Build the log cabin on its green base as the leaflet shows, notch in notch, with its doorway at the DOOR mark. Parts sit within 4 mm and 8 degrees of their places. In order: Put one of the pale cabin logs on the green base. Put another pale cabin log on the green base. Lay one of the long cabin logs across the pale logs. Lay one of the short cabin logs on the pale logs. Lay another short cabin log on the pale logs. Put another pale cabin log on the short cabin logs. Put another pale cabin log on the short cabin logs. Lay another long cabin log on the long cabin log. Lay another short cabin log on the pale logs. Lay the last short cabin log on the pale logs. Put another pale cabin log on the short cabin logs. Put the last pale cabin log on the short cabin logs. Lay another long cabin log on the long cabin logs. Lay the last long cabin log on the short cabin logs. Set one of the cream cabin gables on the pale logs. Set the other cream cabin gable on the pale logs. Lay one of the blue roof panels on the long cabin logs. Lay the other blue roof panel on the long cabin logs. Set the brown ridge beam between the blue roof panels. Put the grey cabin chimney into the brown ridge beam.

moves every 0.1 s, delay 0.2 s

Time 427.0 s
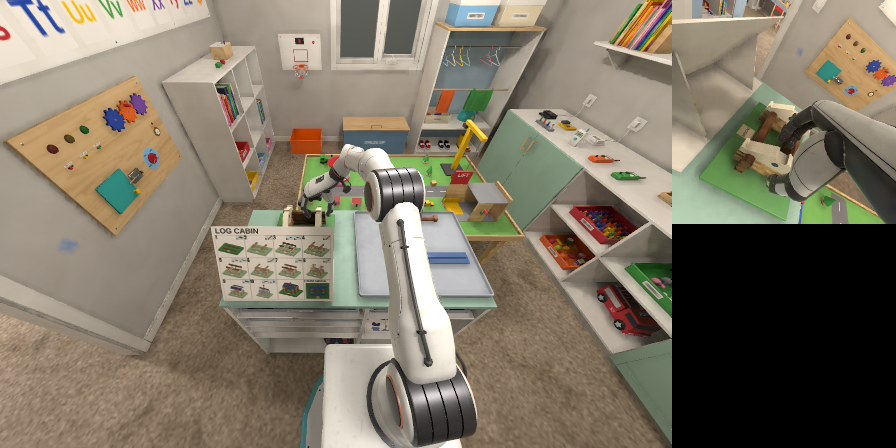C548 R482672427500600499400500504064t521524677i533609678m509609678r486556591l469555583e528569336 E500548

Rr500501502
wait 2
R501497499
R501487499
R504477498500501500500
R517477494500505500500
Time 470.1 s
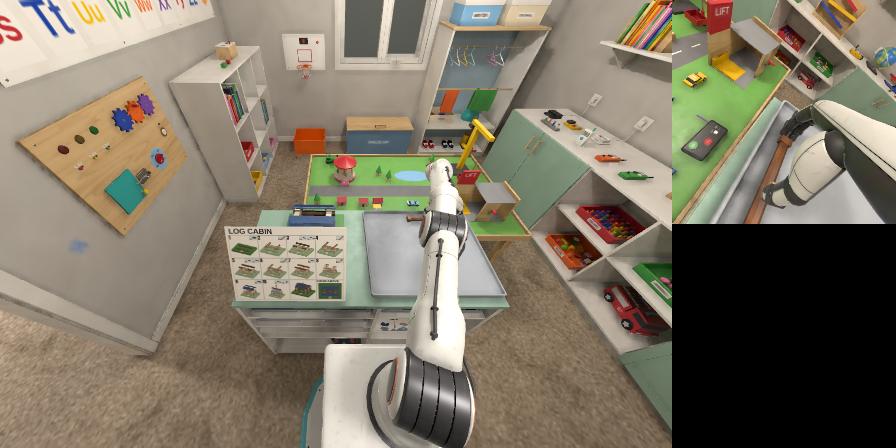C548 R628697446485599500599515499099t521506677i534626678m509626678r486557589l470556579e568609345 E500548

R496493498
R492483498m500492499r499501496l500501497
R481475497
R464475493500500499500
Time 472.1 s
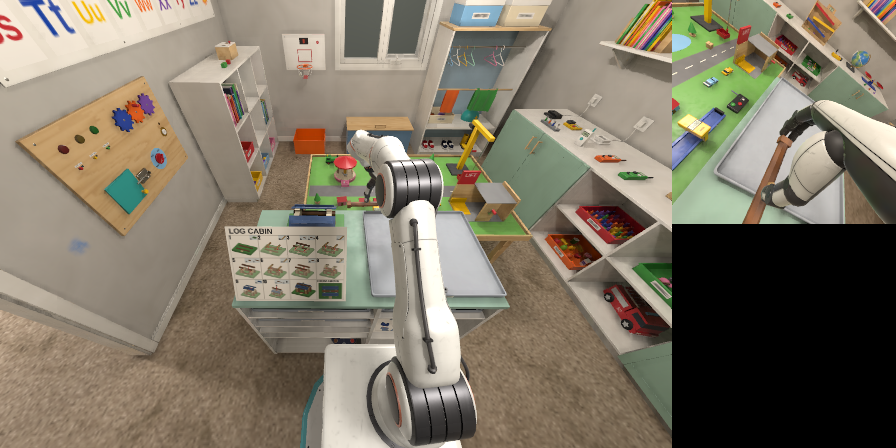C548 R551662435490599501599510498099t522505677i534625678m509625678r486560580l469559572e531561331 E500548

R450480492
R451479493499500500500
R450480493
R450481492
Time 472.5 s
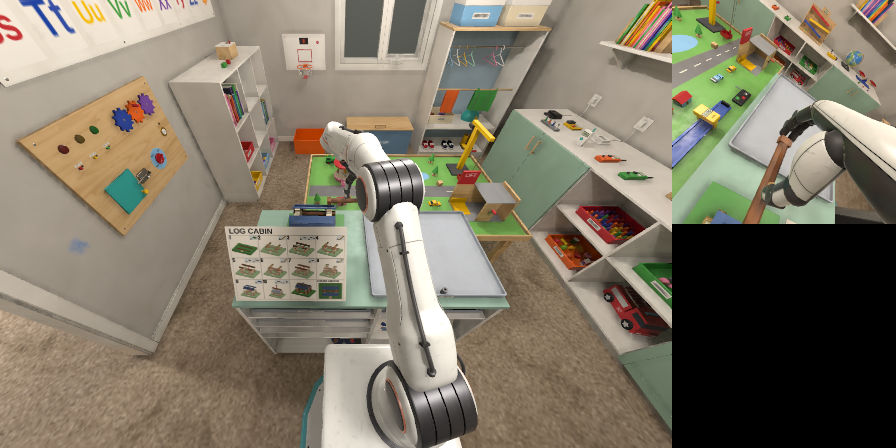C548 R526652432491600501600509497099t522505677i534625678m509625678r486560580l469559572e522560329 E500548

R451482492
R452484493500500500500
R455492493
R462505493
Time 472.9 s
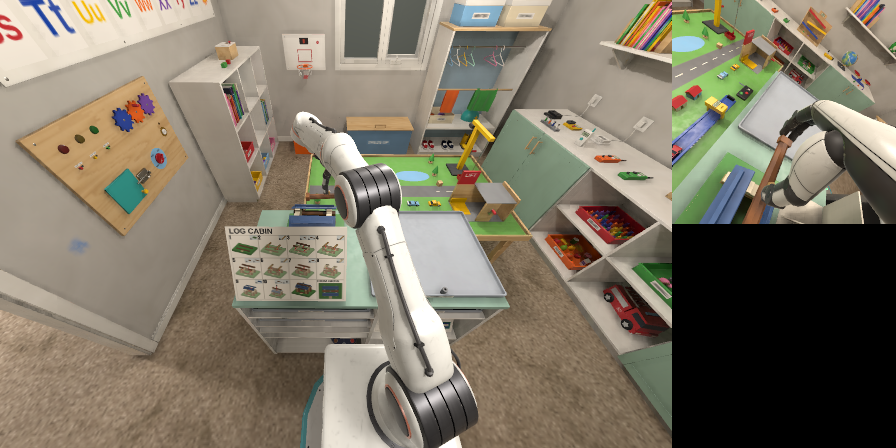C548 R504644429492600501600508497099t522505677i534625678m509625678r486560580l469559572e513563328 E500548

R474518495499500501500
R489528498
R498531500
R502528500
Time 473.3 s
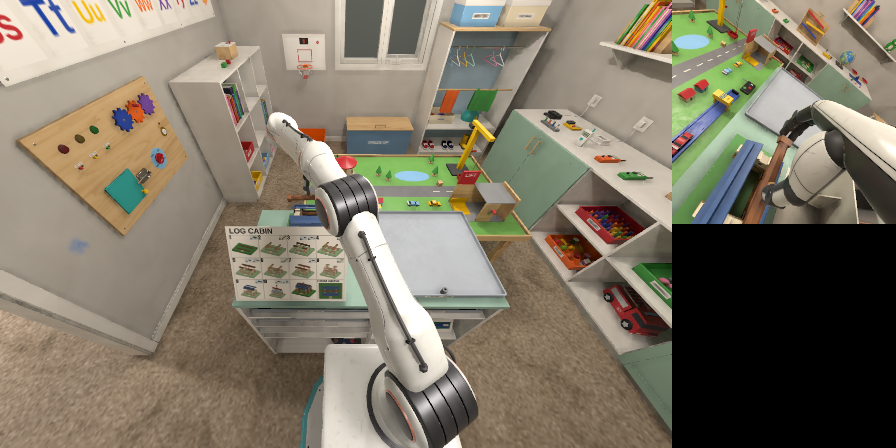C548 R487645427493600501600507497099t522505677i534625678m509625678r486560580l469559572e504571330 E500548

R502519499
R501508498
R501500499
hold
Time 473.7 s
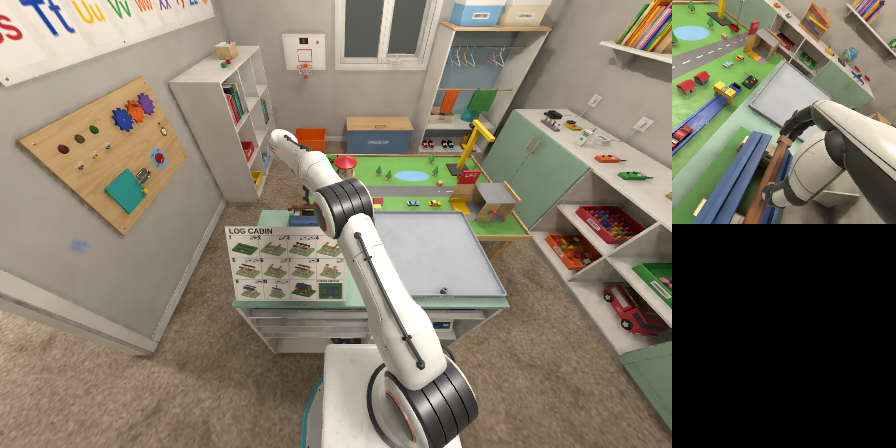C548 R487658427493600500600507497099t522505677i534625678m509625678r486560580l469559572e503573331 E500548

hold
hold
hold
R503499498
hold
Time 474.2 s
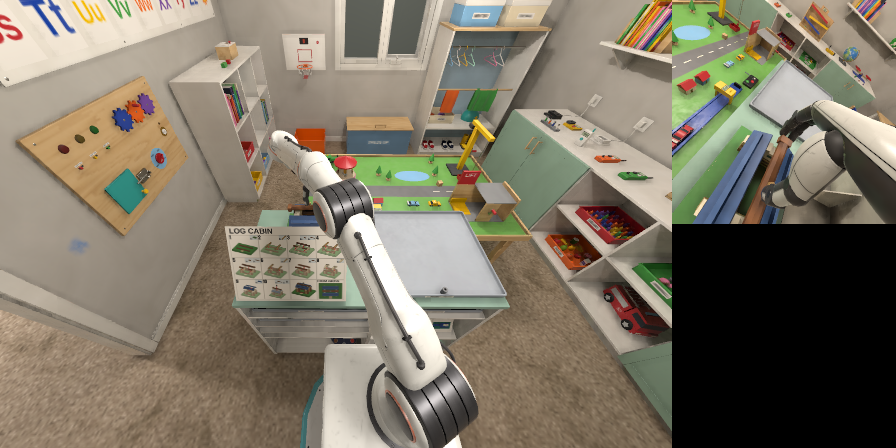C548 R486658427492600500600508497099t522505677i534625678m509625678r486560580l469559572e504573331 E500548

hold
hold
R502504500499500500500
R503509500
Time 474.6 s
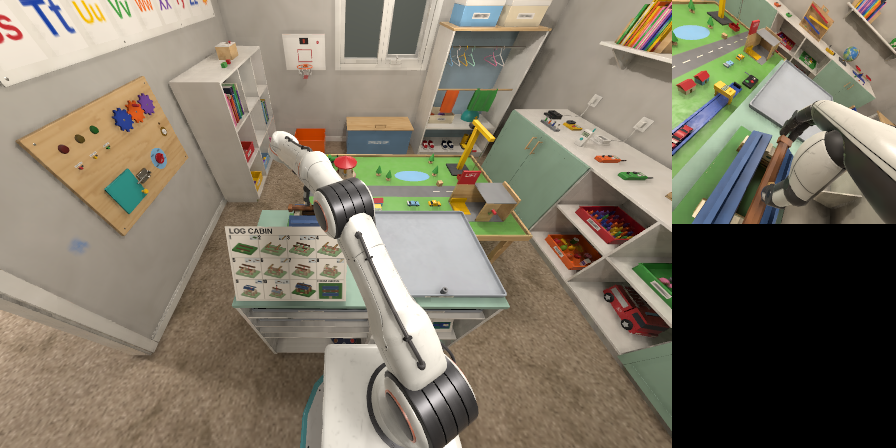C548 R487658427492600500600508497099t522505677i534625678m509625678r486560580l469559572e504573331 E500548

R502509500
R502505499500500500500
R503501499
R505500499
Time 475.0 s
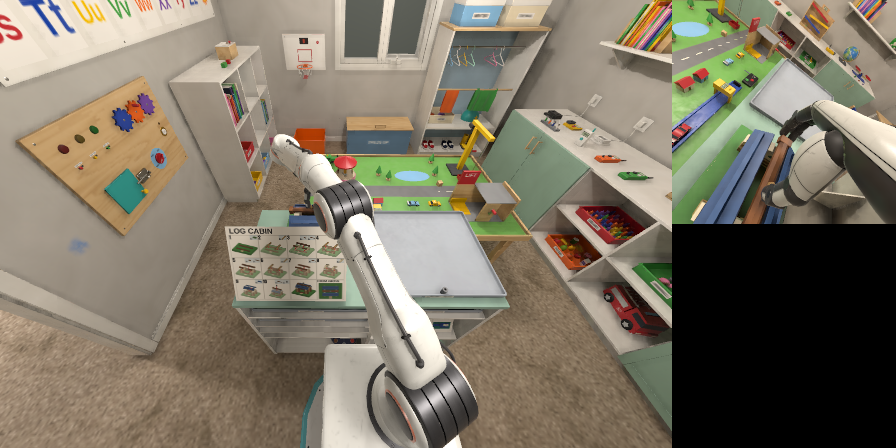C548 R487662427493600499600507496099t522505677i534625678m509625678r486560580l469559572e504575332 E500548

R505501498500500502500
R504503498500500504500
R503504498500500504500
R502503499500500504500
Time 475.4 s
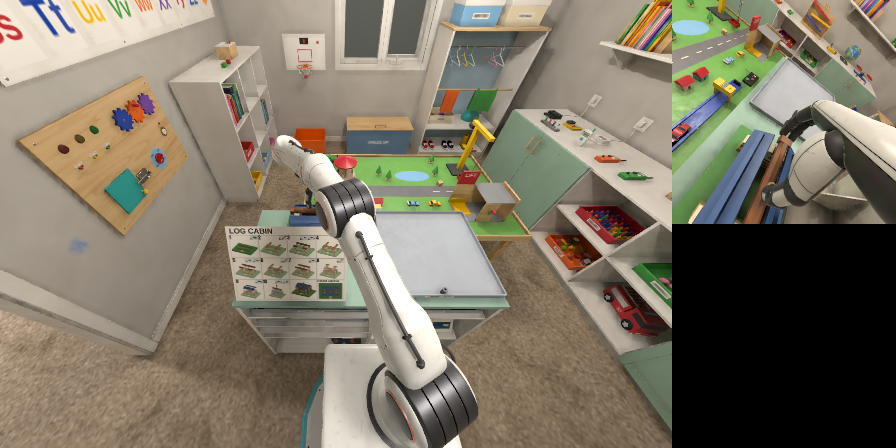C548 R489663427491600499600509497099t522505677i534625678m509625678r486560580l469559572e504574332 E500548

R502502500
R501502501
R500502500501500501500
R501501498
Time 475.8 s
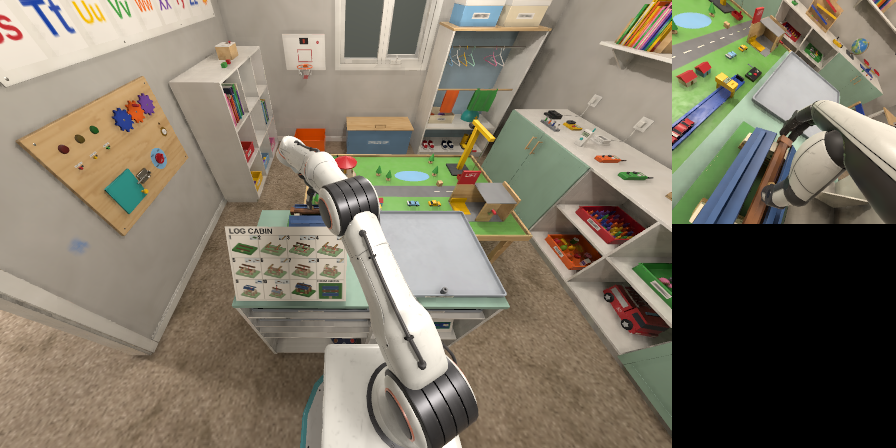C548 R489665427487599499599513497099t522505677i534625678m509625678r486560580l469559572e506572332 E500548

hold
hold
hold
Rt500508500i500496500m500496499
Rt501500500i500500501m500499500
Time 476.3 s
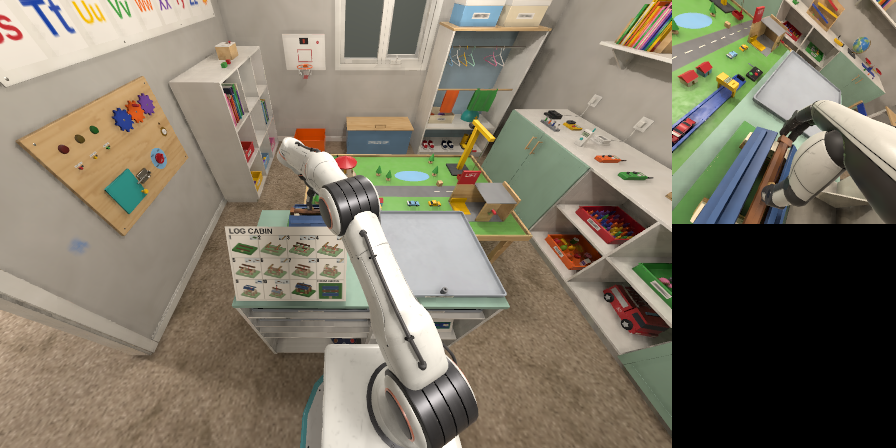C548 R489666427486599499599514497099t522505677i534625678m509625678r486560580l469559572e506572332 E500548

Rt500499500i500501500m500501500
Rt500499500i500502500m500502500
Rt500499500i500502499m500502500
Rt500498500i500503500m500503500
Rt500495500i500506500m500506500r500500504l501498505
R501499499t500497500r500498505l500498505
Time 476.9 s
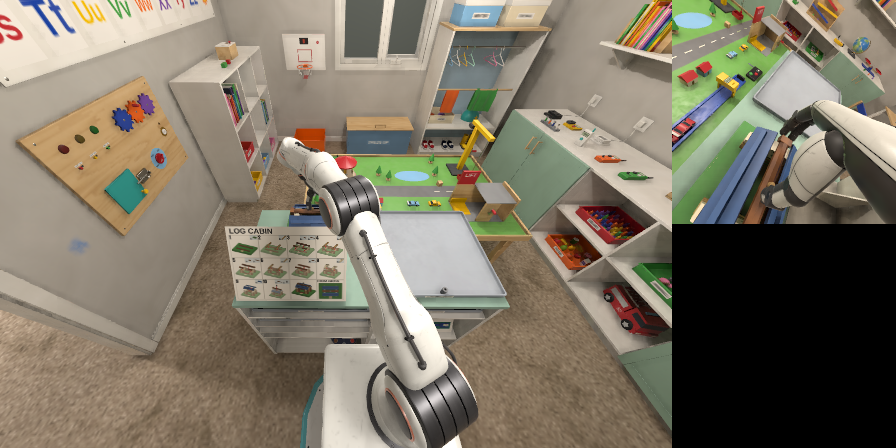C548 R489666427486599499599514497103t522503676i534627678m509627678r486560580l469559572e506572332 E500548

Rt499500500r500496506l501497508
Rt500502500r500498507l500499505
Rr500499506l500501504
Ri499500500r500501505l501500502
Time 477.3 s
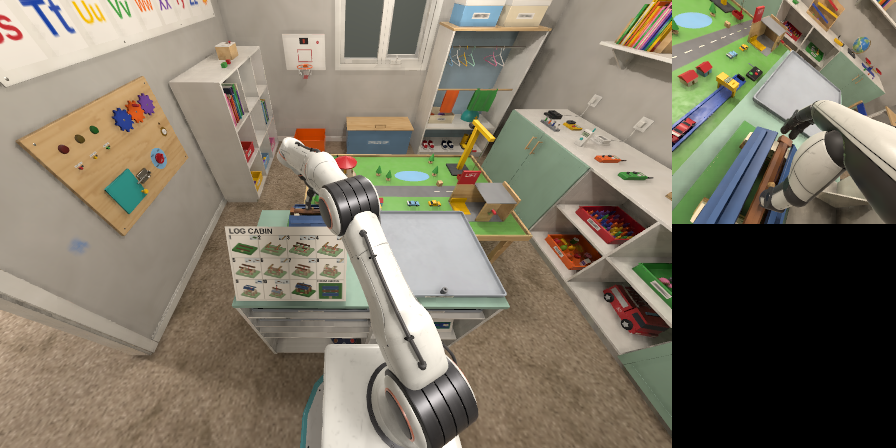C548 R489666427486599499599514497113t522499676i534633678m509633678r486558585l469557578e506572332 E500548

Rr500500503l501500502
Rr500500503
R501495499l500499502
R501489499
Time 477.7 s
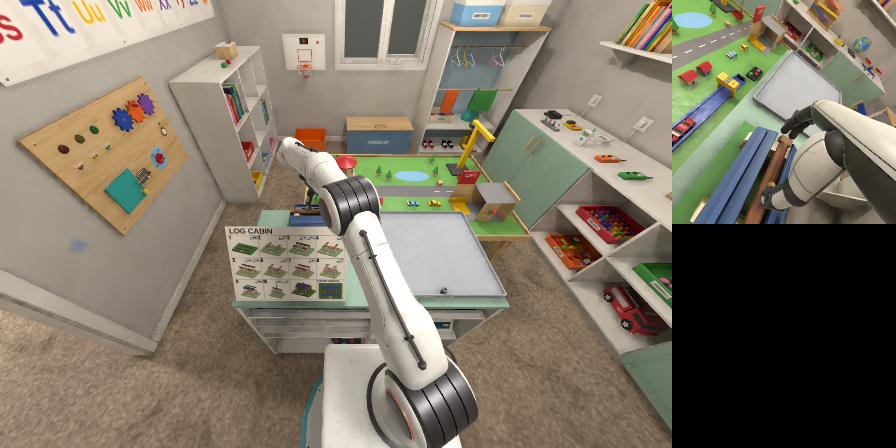C548 R489666427486599499599514497112t522500676i533633678m509633678r486557592l470556582e506572332 E500548

R501484499
R501484499
R501488499
R501494499
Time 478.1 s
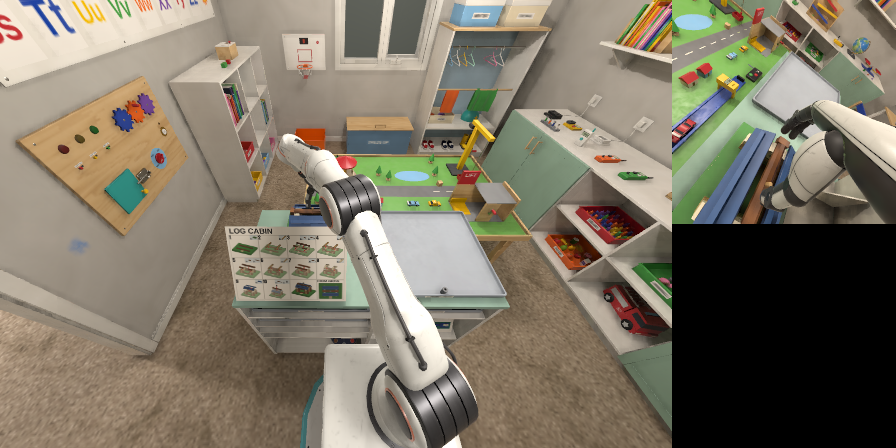C548 R489662427486599499599514497112t522500676i533633678m509633678r486557594l469556584e507571331 E500548

hold
hold
R501487499t500504500i500497500m500497500
R502475498500499500500t500510500i500491500m500491500
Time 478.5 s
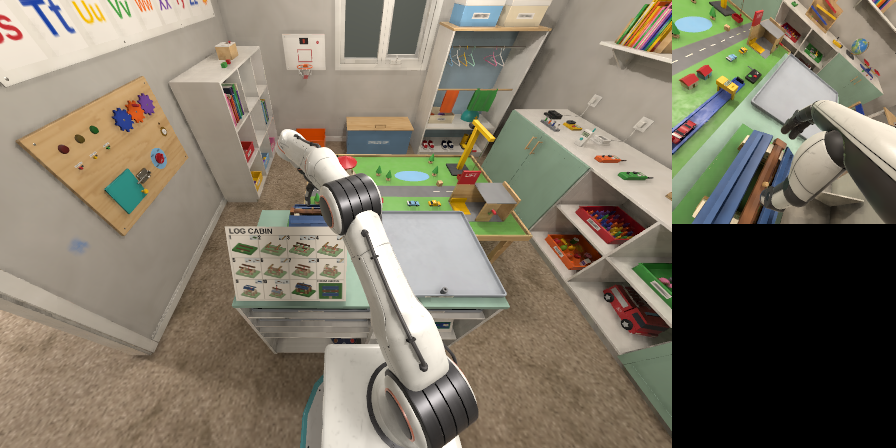C548 R489659427486599499599514497112t522500676i533633678m509633678r486557594l469556584e507570331 E500548

R510471494500495500500t500513500i500488500m500488500
R519478490500491499500t500513500i500488500m500488500
R527489486500487499500t500512500i500488500m500488500
R532499483500484499500t500511500i500488500m500488500
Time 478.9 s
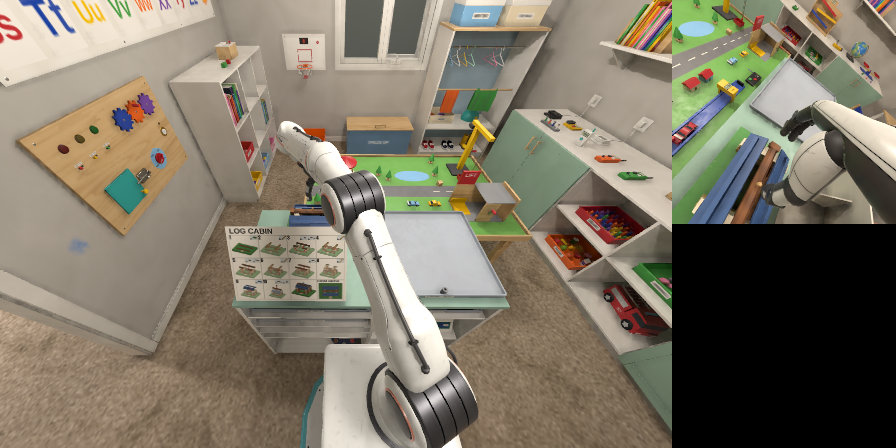C548 R490651426486599499599514500093t522510676i533624678m509624678r486557594l469556584e509565328 E500548

R535505481500483499500t499510500i500488500m500488500
R535507481500483499500t500509500i500488500m500488500
R535508481501482499500t500509500i500488500m500488500
R536508481501482499500t500509500i500488500m500488500
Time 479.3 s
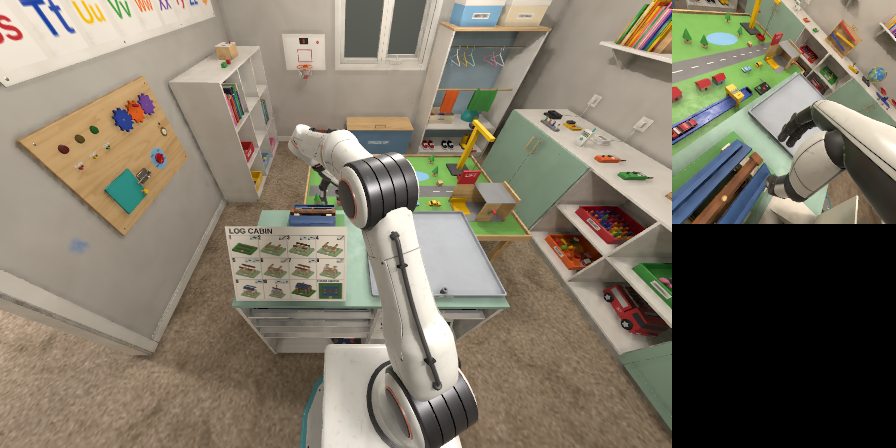C548 R503650419487599496596513523063t522524676i533608678m509608678r486557594l469556584e517550317 E500548

R536507481501483499500t500509500i500494500m500494500
R536508480500483499500t500509500i500495500m500495500
R535508480500483499500t500500499i500498500m500499500r500500499
R535508480501482498500t500504499i500495499m499495499r500501497l501500498
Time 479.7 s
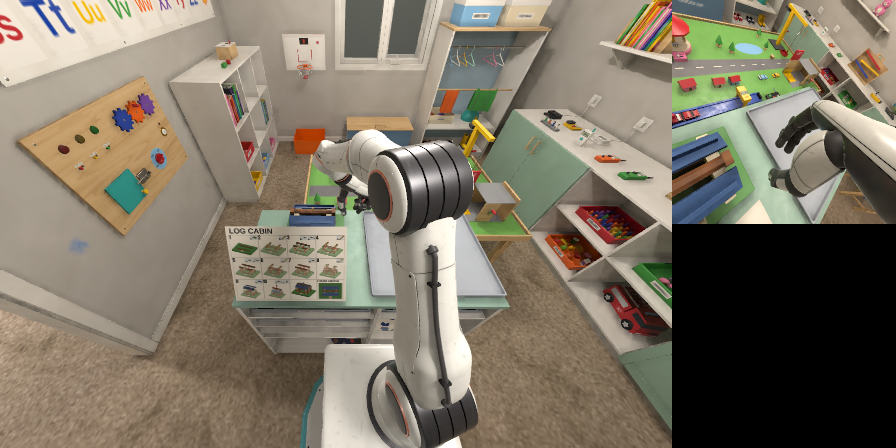C548 R519654411490599494586512549037t522535676i533594678m509594678r486557594l469556584e526540305 E500548

R535508480502482499500t500503500i500499500m500498500r499500500l501500500
R536507480501483499500t500502501r500500501
R537508480501483499500t500498500
R536508480501482499500t500504499i500497499m500497499r500500499l500500499
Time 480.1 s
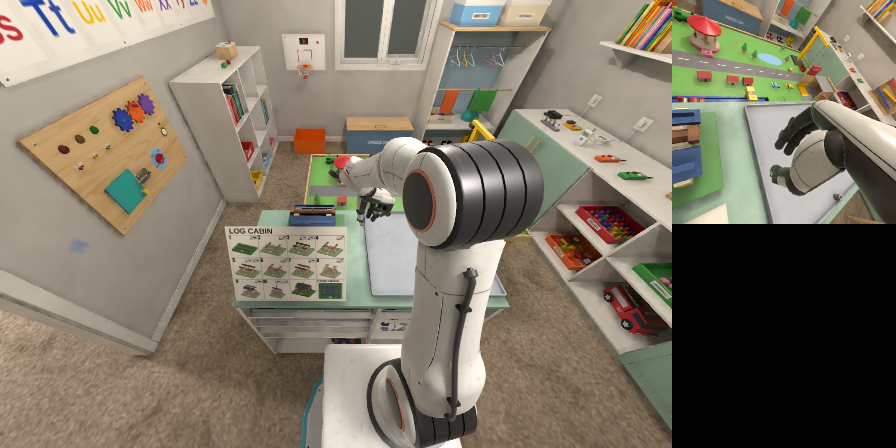C548 R534658403493599492569511571028t522541676i533590678m509590677r486557592l470556583e533534295 E500548

R537508478501482499500t500502500i501500500m500501500r499500500l500500501
R537508478501484500500t500503500i500499500m500499500l501500500
R529507482501488500500t500507498i499497499m499497499r500501496l500501497
R520504487501492500500t499499500i500501500m500501500r500500501l501500500
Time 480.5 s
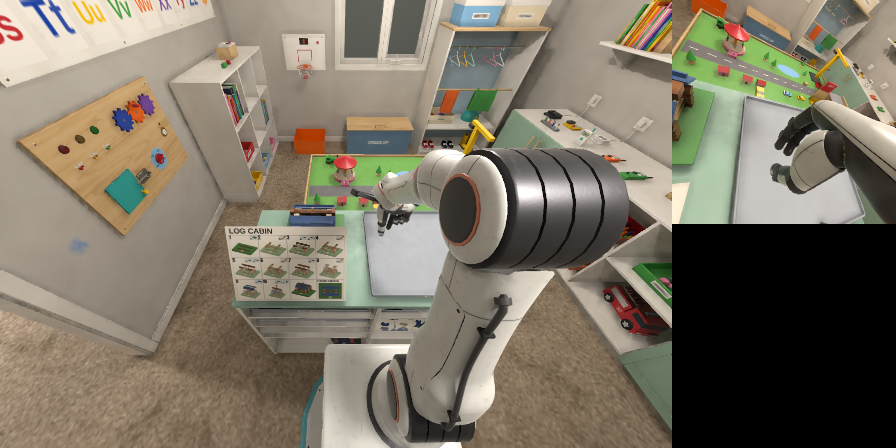C548 R550662394497600491546509588025t522543676i534589677m509589677r486557593l470555584e539531286 E500548

R516503490501493500500r500500502l500500501
R516503490500494499500t500496502m500503501
R516503490500494499500
R515503490500494500500
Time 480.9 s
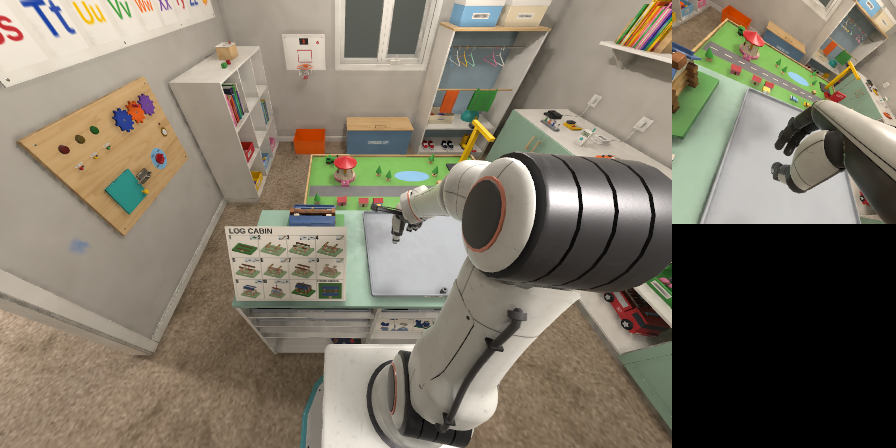C548 R560665388497600492532508594025t521544676i534590678m509590677r486557593l470556584e542530283 E500548

R515503490500494500500
R514503490501495500500
R514503490501495500500
R513503490500495500500
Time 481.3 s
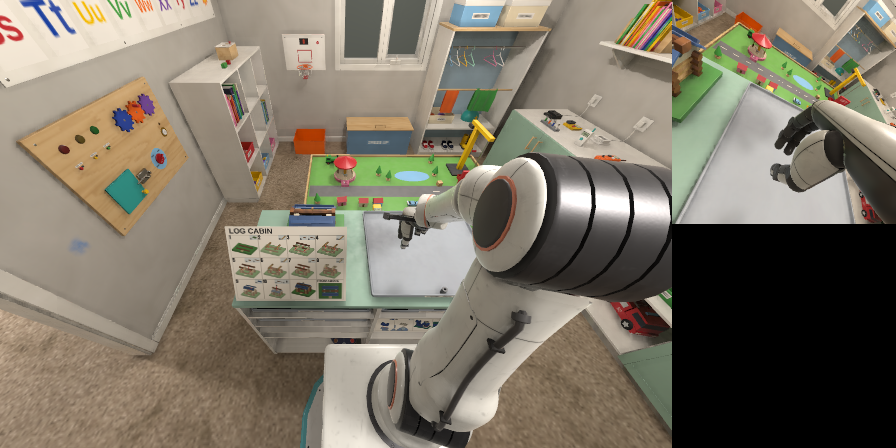C548 R567666384499600492523508597027t521542677i534590678m509591678r486557594l469556584e544530282 E500548

R513504490500495500500
R515504489501495500500
R518504486501494500500
R521505483501493500500
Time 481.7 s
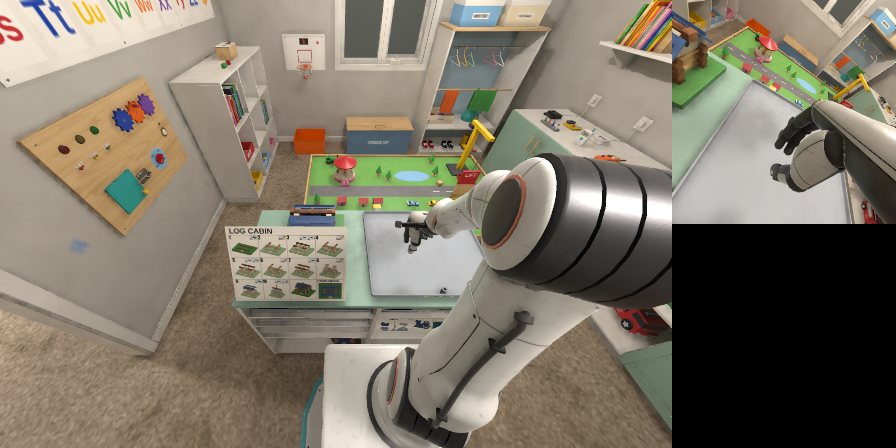C548 R573668380499600493516507598027t521542677i534591678m509591678r486557594l469556584e546530281 E500548

R522506482501493500500
R525507479501494500500
R532508470501495499500
R536509463502497499500
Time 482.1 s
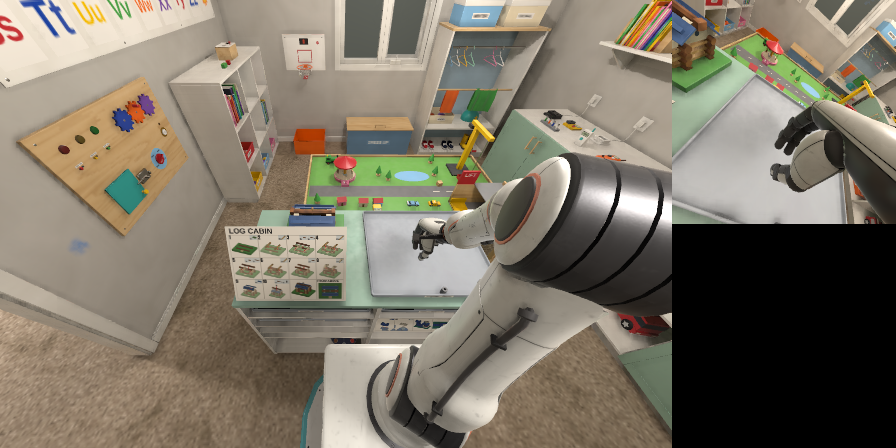C548 R581670373499600495506505600027t522543677i534591678m509591678r486557594l469556584e549530280 E500548

R536511461502499500500
R533514464501500500500
R528520468500500500500
R520524476500499500500
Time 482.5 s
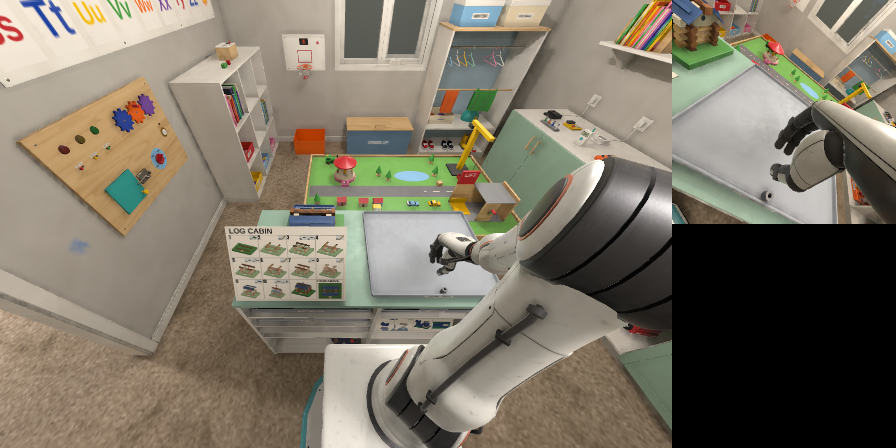C548 R594673361500600498501502600027t522543677i534591678m509591678r486557594l469556584e554531278 E500548

R510526487
R502521497499500499500
R499511500
hold
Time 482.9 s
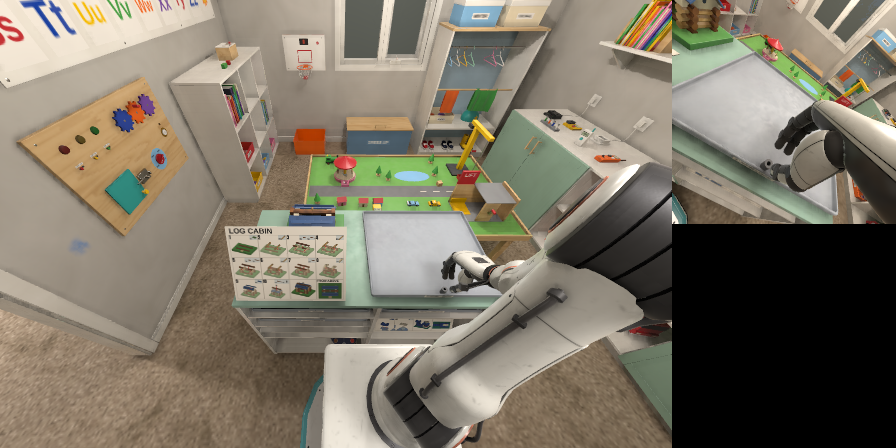C548 R605684348499600501501499600027t522543677i534591678m509591678r486557594l469556584e564534282 E500548

hold
hold
hold
hold
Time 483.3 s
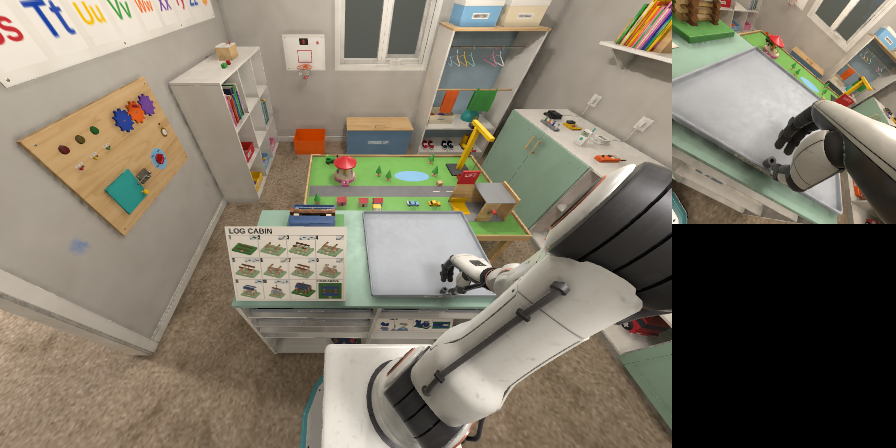C548 R605687348500600500501500600027t522543677i534591678m509591678r486557594l469556584e566535283 E500548

R498500500
hold
R499499500
hold
hold
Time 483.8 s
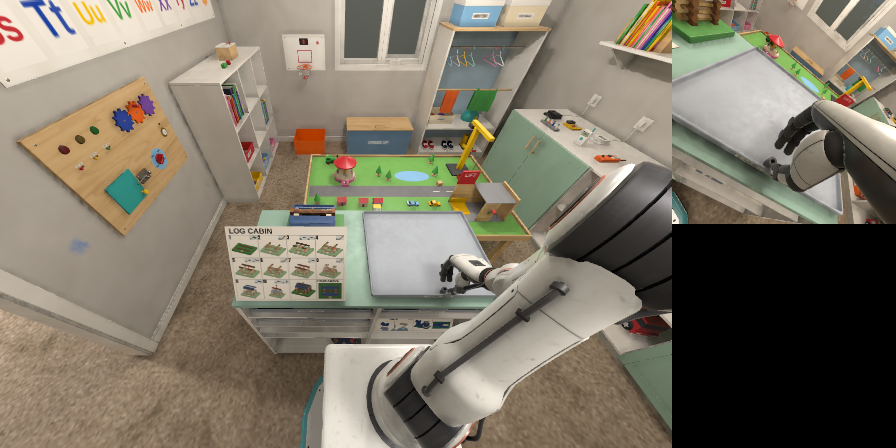C548 R605687348500600500501500600027t522543677i534591678m509591678r486557594l469556584e566535283 E500548

R500507500
R501514501
R500517500
R500517500
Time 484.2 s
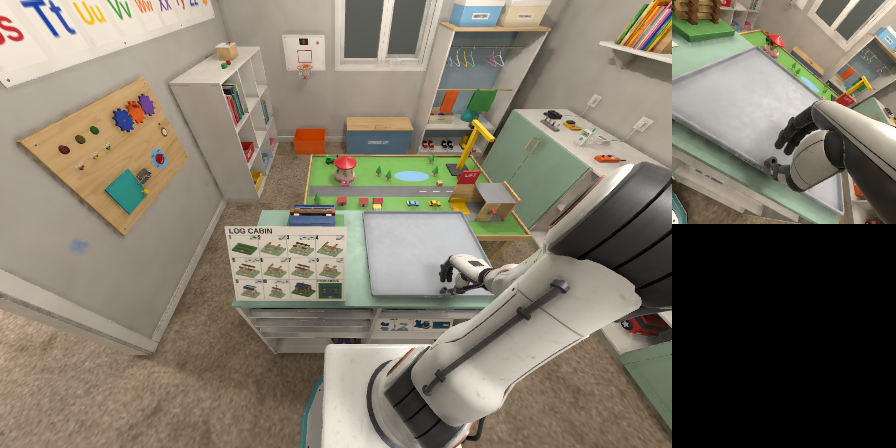C548 R605688349500600500501500600027t522543677i534591678m509591678r486557594l469556584e567535284 E500548

R500515500
R500512500
R500507499
hold
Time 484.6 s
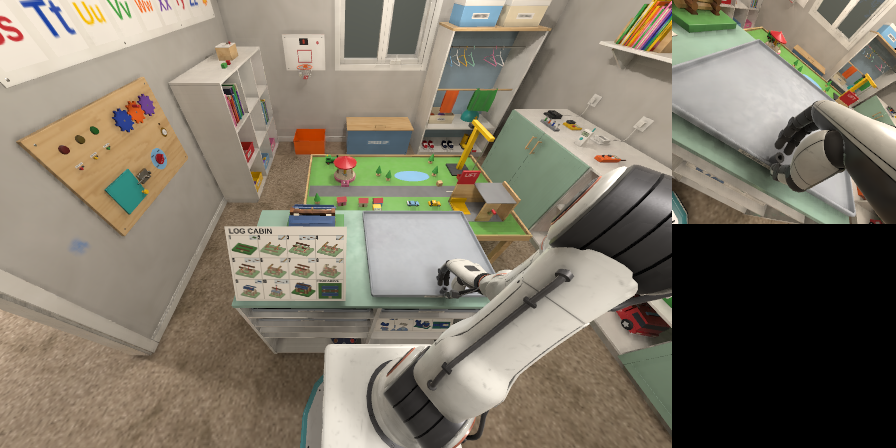C548 R605696349500600500501500600027t522543677i534591678m509591678r486557594l469556584e573539288 E500548

hold
R499499500
R499499500t500504500i500498500m500498500
Rt500506500i500496500m500495500
Rt500506500i500496500
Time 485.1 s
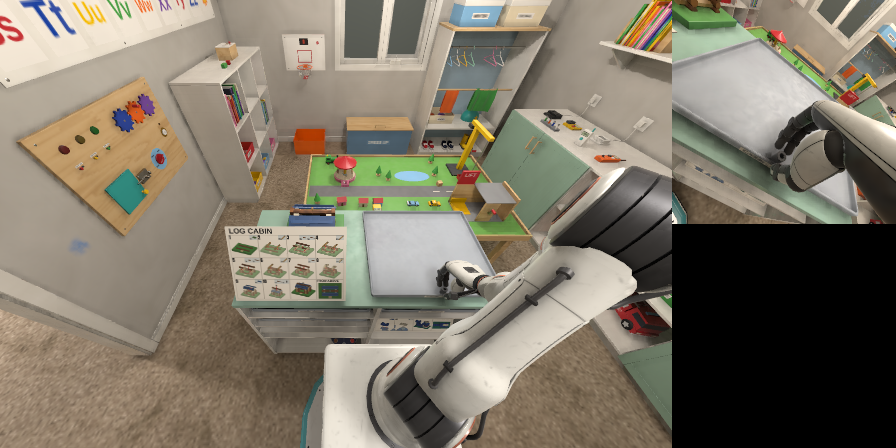C548 R605697349500600500501500600027t522543677i534591678m509591678r486557594l469556584e574540289 E500548

Rt500500499i500496500m500495500
Rt500499499i500496500m500495500
Ri500496500m500495500
Rt500499500i500496500m500495500
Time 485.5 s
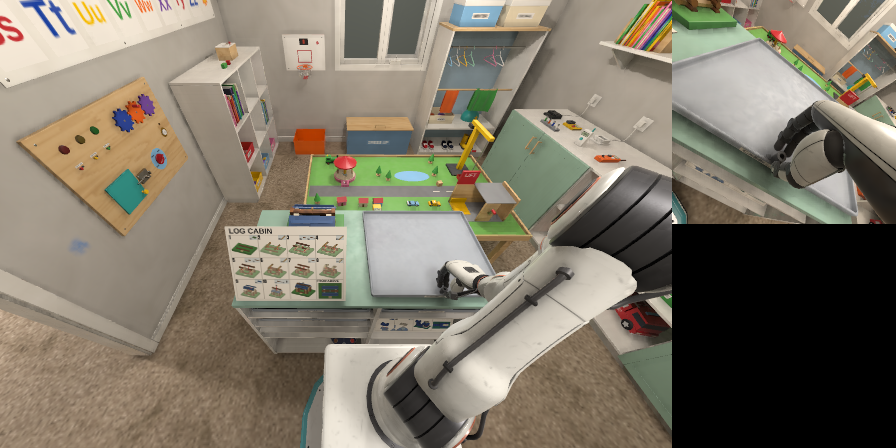C548 R605697349500600500501500600018t522547677i534586678m509585678r486557594l469556584e574540289 E500548

Ri500495500m500499500
Ri499500500
Rt500504499i499499499m500498499r500500498l501500499
Rt500506499i499498499m500497499r500500496l501500496
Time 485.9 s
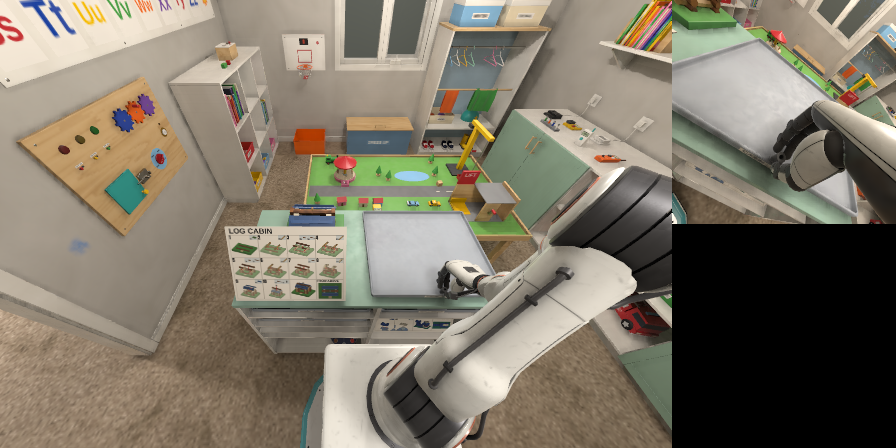C548 R605697349500600500501500600015t521545676i534582678m509581678r486557594l469556584e574540289 E500548

Rt500503499i500499499m500498499r500500496
Rt500503499i500498499m500498499r500500496l501501496
Rt500504499r500500496l501501497
R499498500m500497499r500501496l500501497
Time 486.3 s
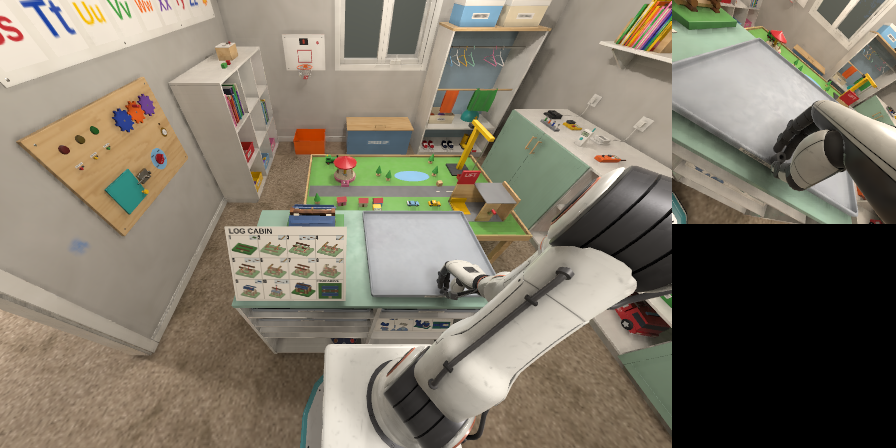C548 R605697349500600500501500600013t521547676i533582678m509581678r486557591l470556582e574540289 E500548

R493492503500499500500r500501496l500501497
R485485508500497500500i499497500r500501496l500501497
R473482516500494500500r500501497
R462484522500491500500t500505499r500502498l500501498
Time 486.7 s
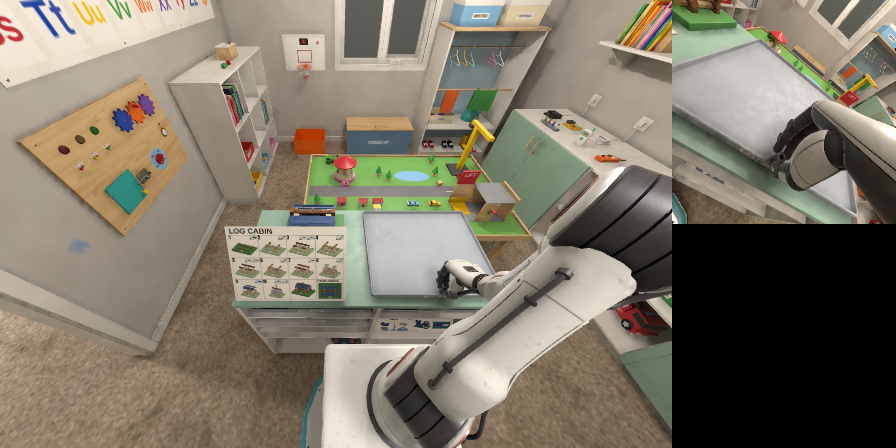C548 R604697349500600500501500600013t522547676i534582677m509580678r486557586l470557578e572539289 E500548

R458486525500490500500t500506499m500497499r499502498
R457486525500490501500t500505499
R457485525500490501500t500506499i500497499r500501498l501500499
R458485525501490501500t501507498m500496498r500501498
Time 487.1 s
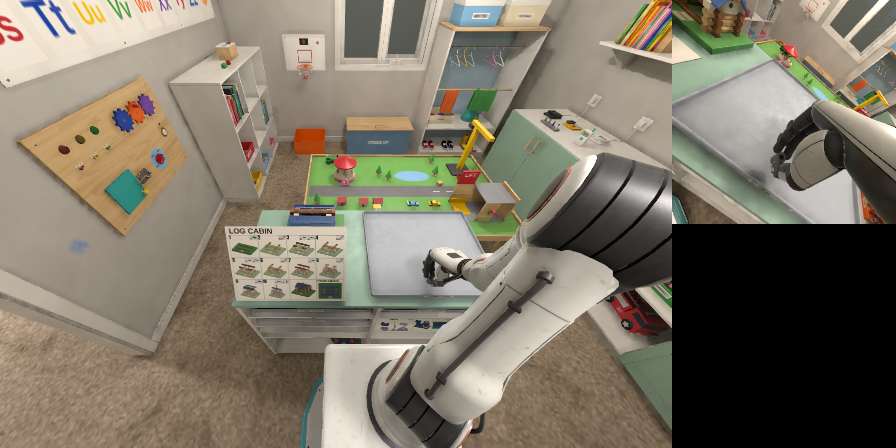C548 R589689358501600499489501599013t522547676i533581678m509580678r486560582l469559574e562535289 E500548

R457485526501490501500i499496498l500500499
R457485526501491501500t501508498i499495498m500494498
R457485525501491502500t500508498
R457484525501490502500m499495498
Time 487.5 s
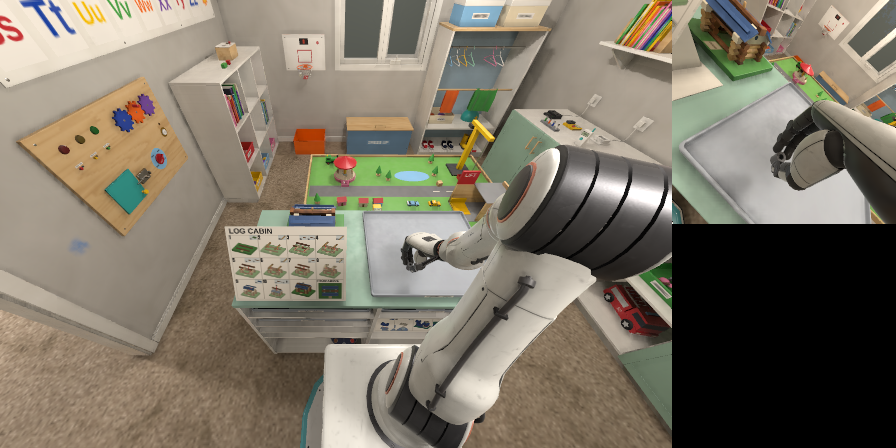C548 R571683370501600499474501596012t522547676i534581678m509580678r486560580l469559573e554533289 E500548

R458484525501490501500
R457484526501490501500
R458485525500490501500
R458485525500490502500
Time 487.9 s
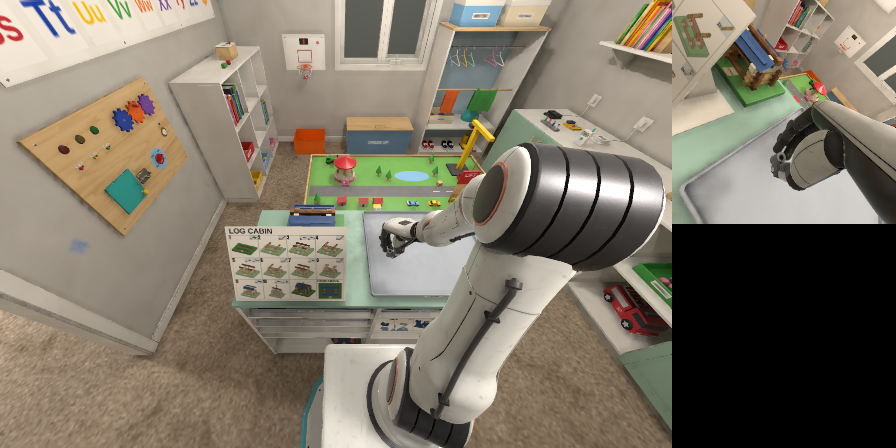C548 R554677380501600499462501592012t522547676i534581678m509579678r486561580l469559573e548533290 E500548

R458485525501491502500
R458484525501491501500
R457484526501490501500
R457485526501490501500
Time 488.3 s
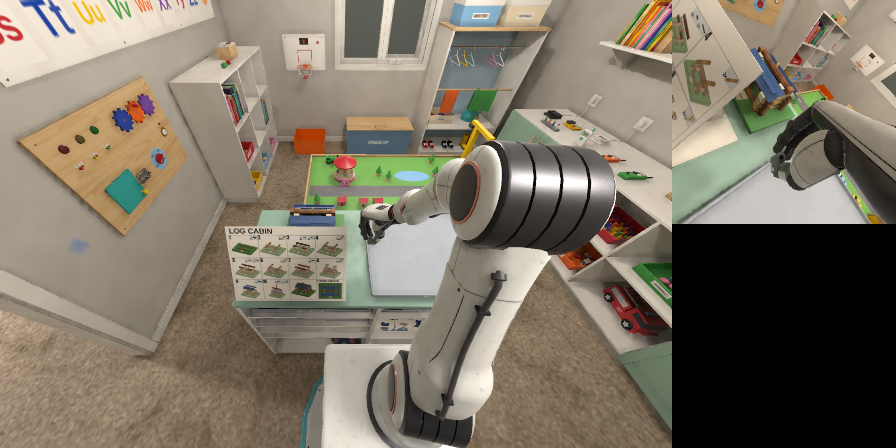C548 R533670393501600499447501585012t522547676i534581678m508579678r486561580l469559573e543534294 E500548

R458484525501491502500
R458484525500491502500
R458484525500490501500
R458485525501490501500
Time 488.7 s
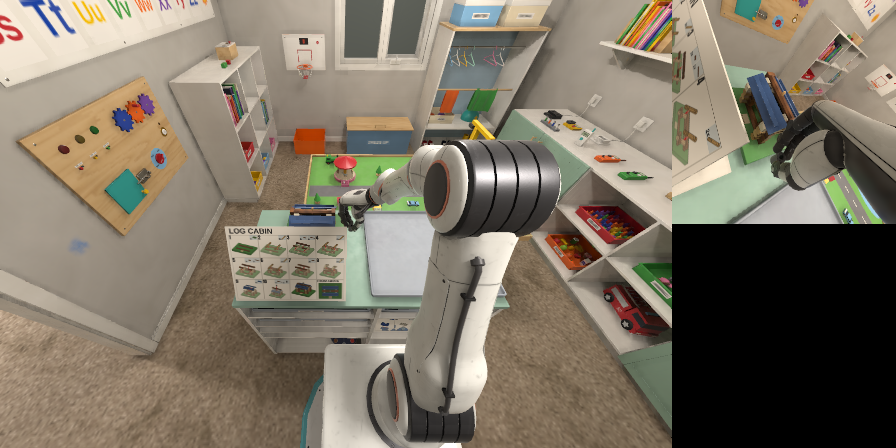C548 R514664404501600499435501576012t522547676i534581678m508579678r486561580l469559573e539537301 E500548

R458484525501491501500
R458484525501491502500
R458484525501491502500
R461487523501491501500
